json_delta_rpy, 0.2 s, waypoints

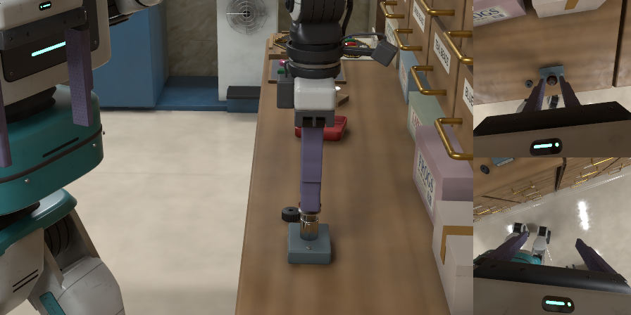R 309 -208 1063, 0 0 -100, 0 -100 0, 128. L 547 16 945, -1 0 -100, 44 -90 0, 38. Camera 923 -834 1400, -45 80 -40, 87 49 -1

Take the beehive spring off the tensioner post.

{"right": {"position": {"x": -0.1, "y": 0.0, "z": 0.0}}, "left": {"position": {"x": 0.0, "y": 0.0, "z": -3.0}, "rotation": {"roll": -0.1, "pitch": -0.2, "yaw": 0.0}}}
